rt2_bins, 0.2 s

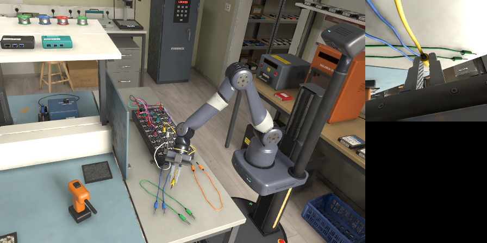R 561 30 54, 39 53 -76, -84 54 -6, 12. Base. Camera 997 852 924, -40 -75 -52, -91 41 12

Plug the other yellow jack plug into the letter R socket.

0 121 127 162 123 121 132 255 128 128 128
